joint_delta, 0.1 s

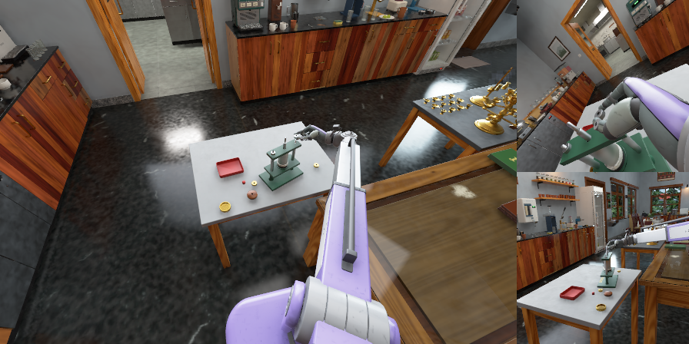R joints 33 78 277 81 -82 -18, 787 -206 251, 1 98 -22, 100 -2 -2, 0, tips 16 33 122, 16 63 122, 7 33 70, -8 29 64, -17 31 56. Torso joints 703. Base. Head -12 49. Camera 33 153 920, 64 -14 -76, -21 -98 0

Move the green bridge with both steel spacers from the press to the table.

R502482510538483495500t501512496i501489498m500500500r500500499l500500501 B500500500
